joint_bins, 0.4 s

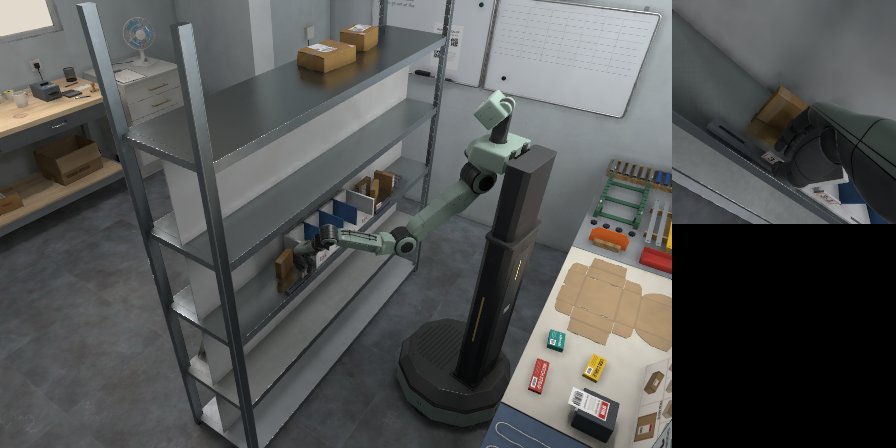R joints -63 45 69 -30 -91 44, 493 597 50, 1 -6 -100, 98 19 0, 17, tips 19 38 149, 31 74 150, 8 74 150, -14 48 80. Torso joints 577. Base. Camera -730 1636 1440, 57 -57 -58, -70 -71 1

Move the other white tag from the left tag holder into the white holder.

128 127 124 128 133 131 37 128 128 128 128 128 128 128 128 128 128 128 128 128 128 128 128
